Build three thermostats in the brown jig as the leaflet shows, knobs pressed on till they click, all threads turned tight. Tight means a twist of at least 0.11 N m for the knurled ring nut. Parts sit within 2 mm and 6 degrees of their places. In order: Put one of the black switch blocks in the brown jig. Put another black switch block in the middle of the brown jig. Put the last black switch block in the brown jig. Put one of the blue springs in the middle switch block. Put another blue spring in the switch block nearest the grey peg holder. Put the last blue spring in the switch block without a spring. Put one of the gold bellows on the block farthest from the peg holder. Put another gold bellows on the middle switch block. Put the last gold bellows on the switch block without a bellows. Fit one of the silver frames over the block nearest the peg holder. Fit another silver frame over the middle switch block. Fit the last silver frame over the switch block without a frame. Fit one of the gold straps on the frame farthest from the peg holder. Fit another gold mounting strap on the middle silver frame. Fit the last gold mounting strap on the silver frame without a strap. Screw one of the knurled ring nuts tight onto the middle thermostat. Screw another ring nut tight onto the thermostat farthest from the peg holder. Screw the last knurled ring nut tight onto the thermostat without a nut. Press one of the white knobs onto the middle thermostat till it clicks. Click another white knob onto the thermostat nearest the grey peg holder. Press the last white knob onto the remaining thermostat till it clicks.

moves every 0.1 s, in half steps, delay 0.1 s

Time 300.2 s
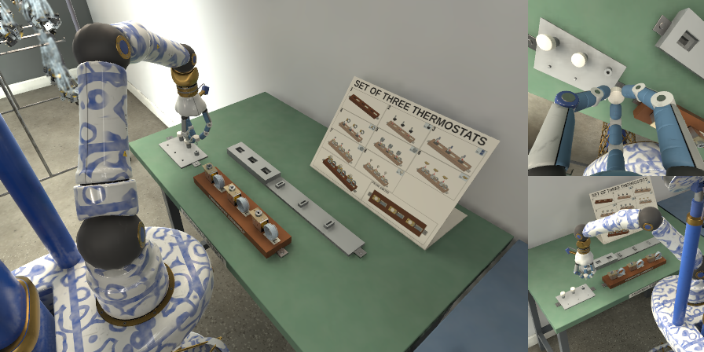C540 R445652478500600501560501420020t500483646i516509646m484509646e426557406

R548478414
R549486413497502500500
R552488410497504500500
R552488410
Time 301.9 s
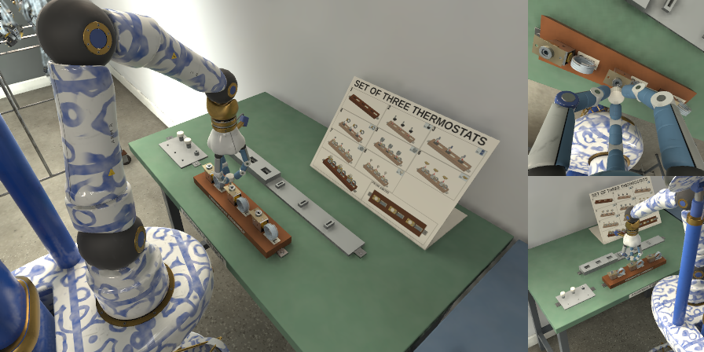C540 R474650427500600499555499416020t500483646i516509646m484509646e435542374

R502506501
R504514501498500496500
R503514500
hold
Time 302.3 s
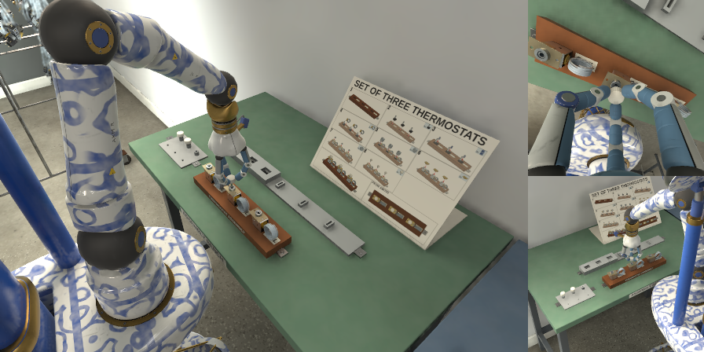C540 R474652428501600498555498417020t500483646i516509646m484509646e435542376

hold
hold
R502500501
hold
hold
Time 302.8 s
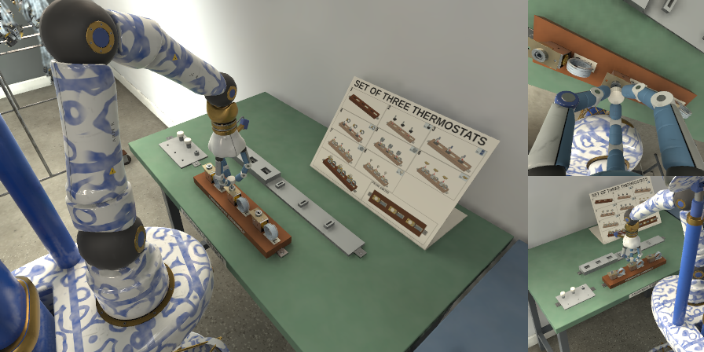C540 R474652428501600498555498417020t500483646i516509646m484509646e435542376

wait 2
R498502499499500502500
R498504499
R500504500
R500506500
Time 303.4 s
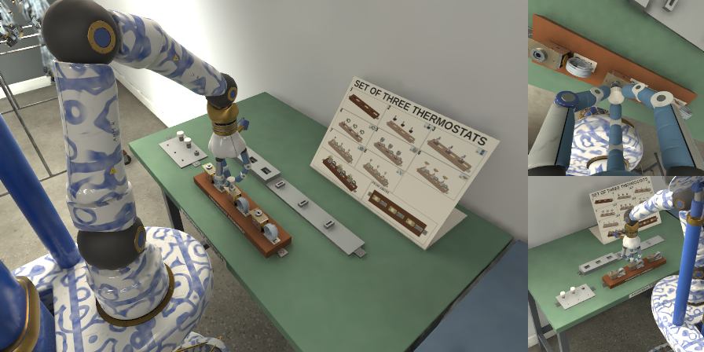C540 R474653428501600498555498417020t500483646i516509646m484509646e436542377

R500506500
R500504500
hold
hold
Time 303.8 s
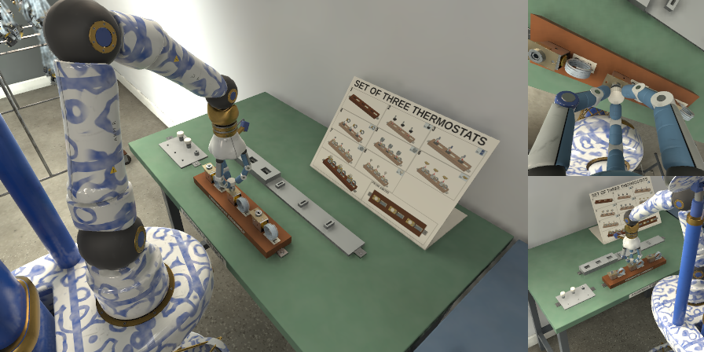C540 R474654428501600498555498417020t500483646i516509646m484509646e436543377

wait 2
Rt500510496i486492492m515492492
Rt500518491i477487485m524487485
R500504500t500521489i473485481m527485481
R500510500
R501516498t500520489
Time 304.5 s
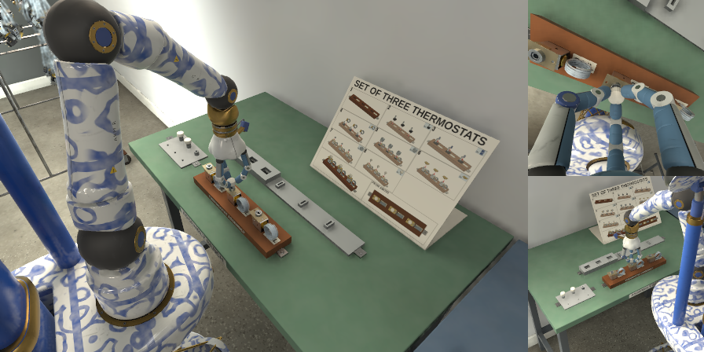C540 R474655428501600498555498417018t500484646i515507646m485508646e436543378

R501518498
R500518500e496504517
R500518500
R500524500
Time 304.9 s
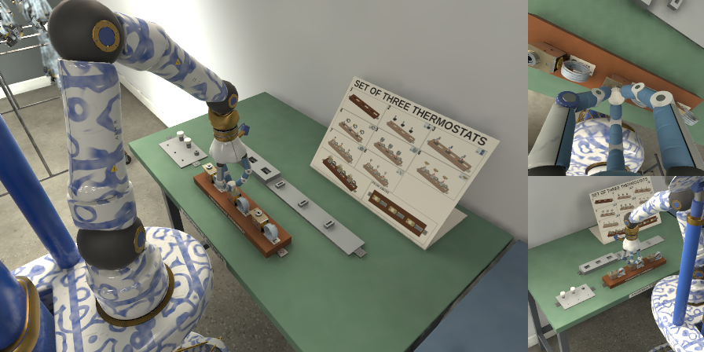C540 R474657428501600498555498417017t500484645i515507645m485509645e435543380

R501528498
R501528498
hold
hold
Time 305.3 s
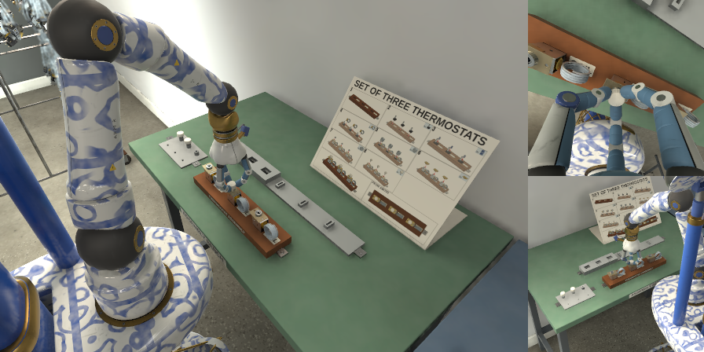C540 R474658428501600498555498417017t500485645i514507644m485509644e436543381

R500512497t500518490i476488485m524486485
R500500497t500515492i480490488m521488488
R500494500t500513493i482491490m518490490
R500490500t500512494i483492491m517491491
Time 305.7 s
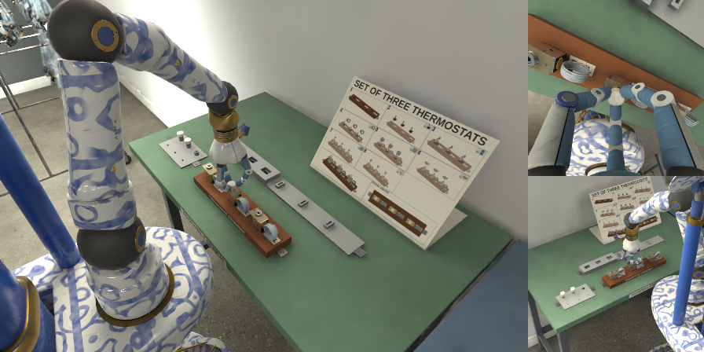C540 R474657428501600498555498416018t500484645i515507645m484509645e435543380

R500490500t500511495i485493492m516491492
Ri485493493m515492493
R500498500t500510495i486493493m514492493
Ri486494493
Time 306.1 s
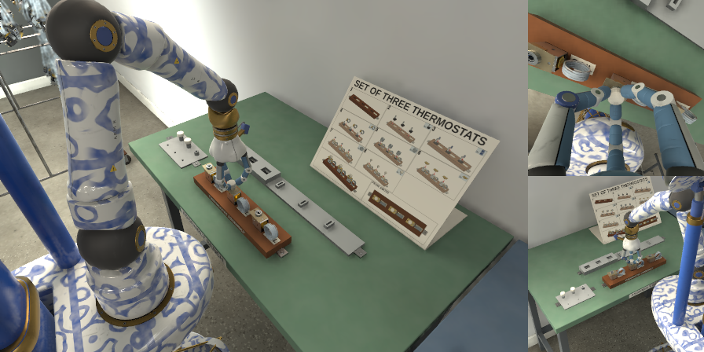C540 R474656428501600498555498417018t500483645i515507645m484509645e435543379

Rt500509496
Ri487494493m513493493
hold
hold
R500504500500498500500i487494494
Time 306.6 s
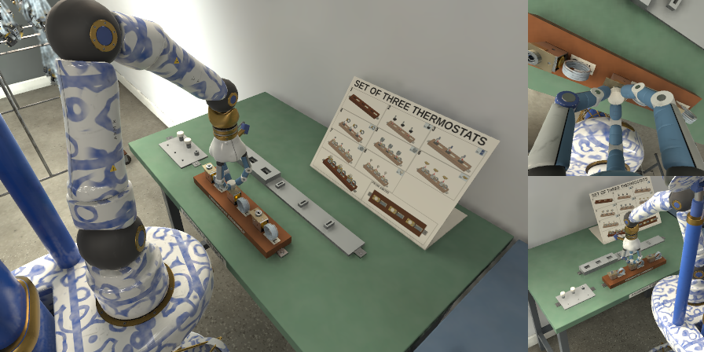C540 R474656428501600498555498417019t500483646i515507645m484509645e435543379

R500508500500494500500t500507497i490495495m510495495
Rt500502499i497498499m503498499
R500502497t500499500i501500500m499500500
Rt500499500i501501500m499501500
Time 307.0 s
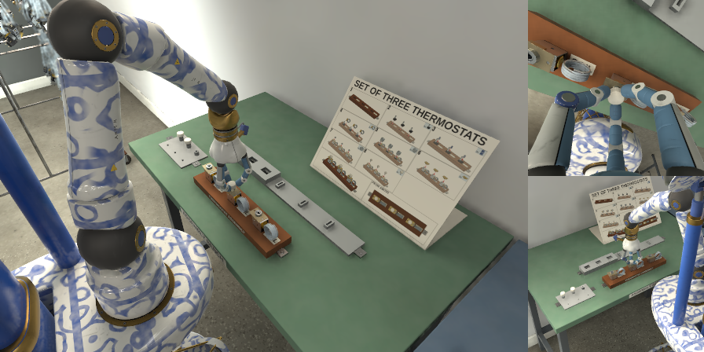C540 R474657428501600498557498418021t500482646i516507646m483509646e435543380

Rt500499500i501501500m499501500
Rt500498500i502502500m498501500
Rt500496500i503502500m497502500
hold
Rt500497500i502502500
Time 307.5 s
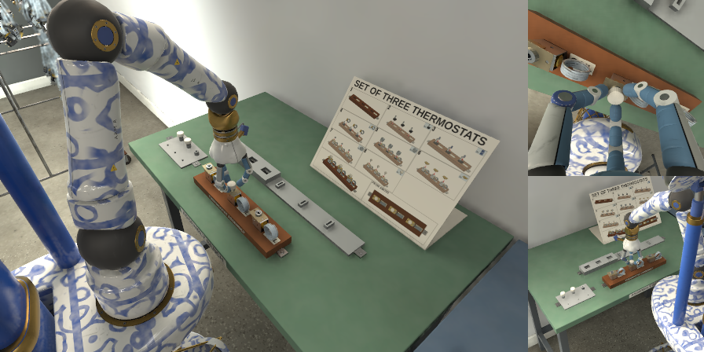C540 R474657427501600498557498418028t500478646i520509646m480511646e435543380

Rt500498500i502502500
Ri501502501m499501501
Ri501502501
hold
Rt500499500
hold
R500496500t500498500i501501500m499501500
R499480502
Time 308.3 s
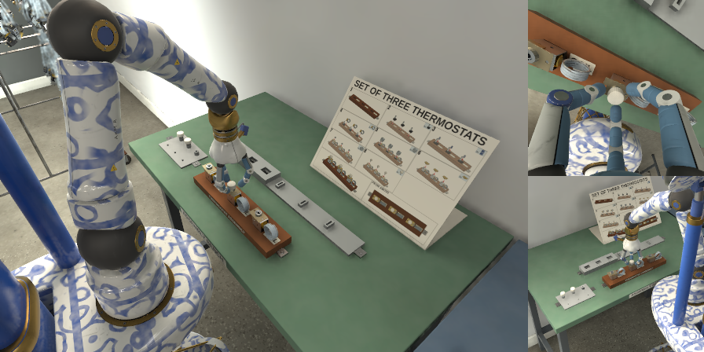C540 R474657427501600498557498418034t500475646i521513647m479512647e435543380

R496464507
R480468535
R461482567500498500500
R451498584
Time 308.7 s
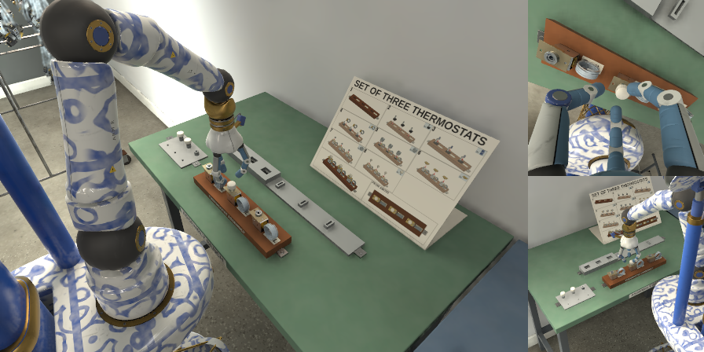C540 R470651435501600498558498418036t500474646i522513647m478513647e434543380

R447508589502498501500
R445514590
R447514589
R445514590503498500500
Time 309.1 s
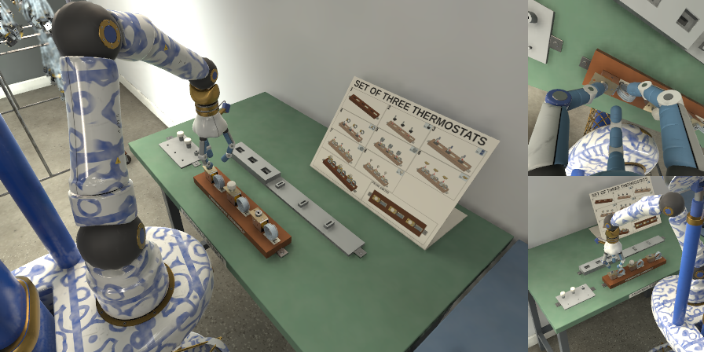C540 R458653454501600497558497419036t500474646i522513647m478513647e430548393

R445514590504498501500
R445514590
R447514589502498501500
R447514589
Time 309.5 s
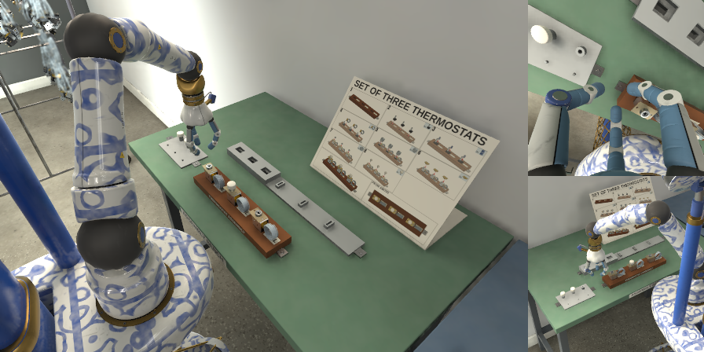C540 R446656473501600498559498419036t500474646i522513647m478513647e426557406

R447514589504498501500
R449514586504498501500
R453514581
R465518562
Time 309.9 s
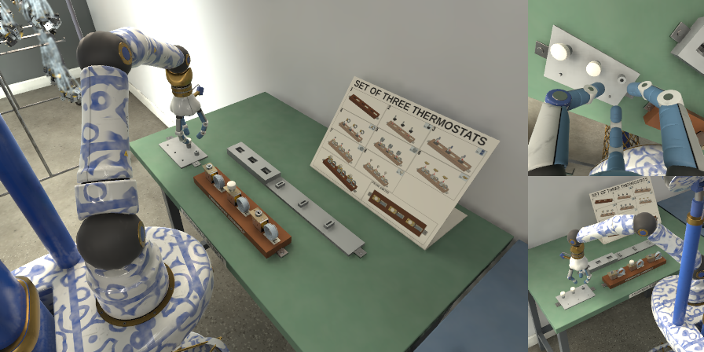C540 R435659492500600499560499420036t500474646i522513647m478513647e423569418

R478518537
R491510516
hold
R500500500502498501500
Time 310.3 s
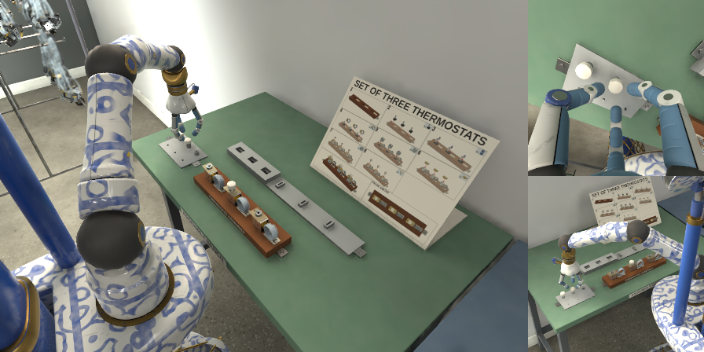C540 R432662497500600499560499420036t500474646i522513647m478513647e422574422

hold
hold
R503510500
R503520500t500502500i498499500m502499500
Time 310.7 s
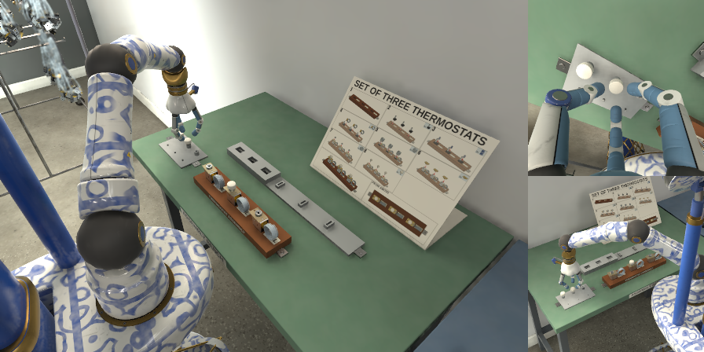C540 R432662497500600500561500421036t500474646i522513647m478513647e422574422

R503522500i497498499m503498499
R500518500t500505498i493495497m508495497
R500516500t500499500i499499500m501499500
R500514500t500502500i497498499m503498499
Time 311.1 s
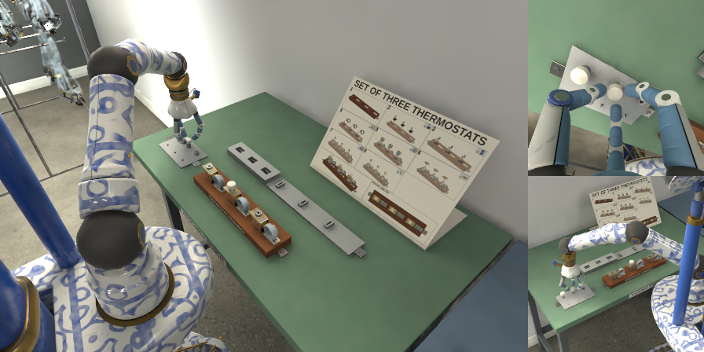C540 R432667497500600500561500421026t500477645i518510645m483510645e422576423

Rt500499501i503502501m497502501
Rt500501500i499500500m501500500
Rt500501501i500500501m500500501
R500500500t500504501i498499501m503498501
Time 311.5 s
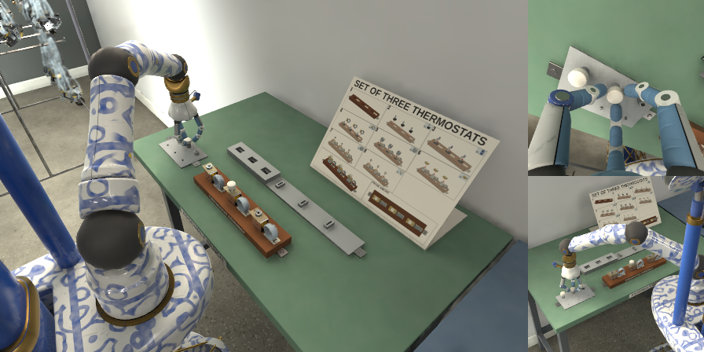C540 R432668497500600500561500421027t500477646i518511646m482510646e422576423

Ri497498501
Rt500505500i496498500m504498500
Rt500503499i497498499m503498499
Rt500505498i495497497m506496497
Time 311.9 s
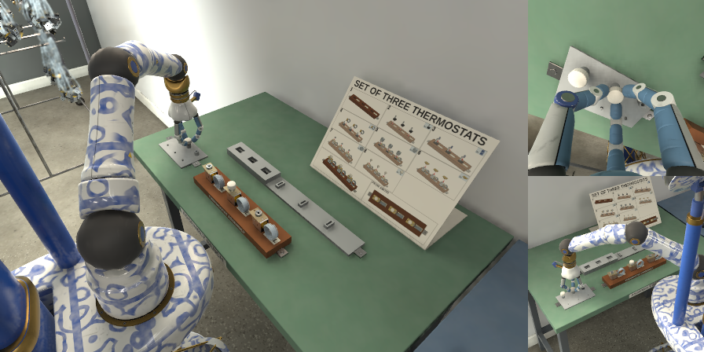C540 R432668497500600500561500421022t500481647i516509647m484510647e422576423

hold
Rt500506498i494497498m507495497
hold
hold
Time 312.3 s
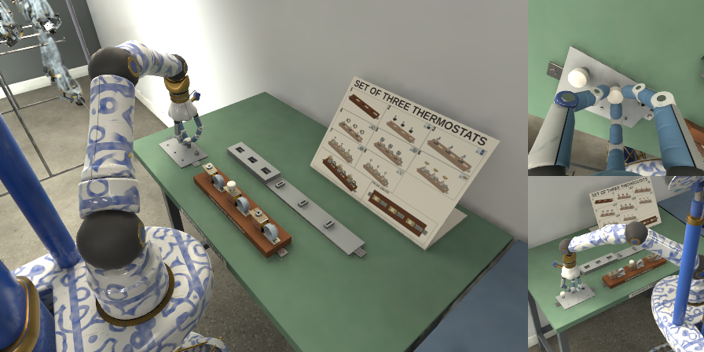C540 R432668497500600500561500421020t500481647i515509646m485509647e422576423

R500482500i494496497m507495496
R501464496t500506497m508495496
R509456481500502500500
R520458462
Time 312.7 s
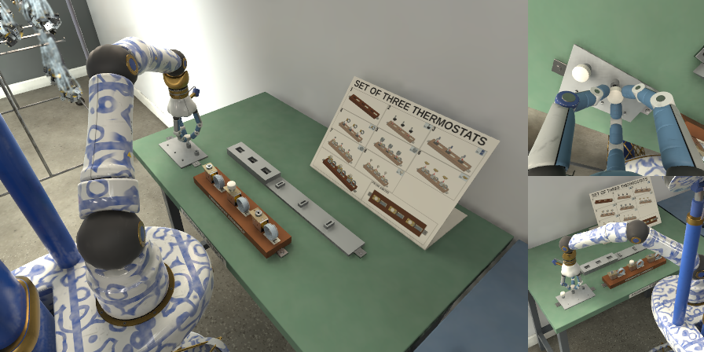C540 R433662496500600500560500420020t500481647i515509646m485509647e422572421

R534462437500502500500
R544468419500504500500t500507497
R546472410i492496496m509494496e507440437
R546476410499504502500
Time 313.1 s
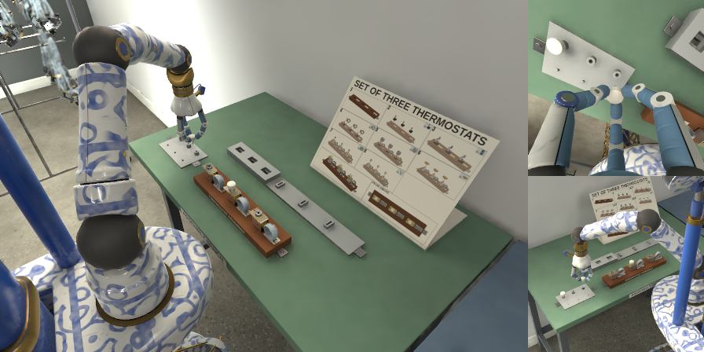C540 R441655480499600501559501419020t500481647i515509646m485509647e424559408

R546478410
R550478409497504500500
R548478412
R544482416498504499500
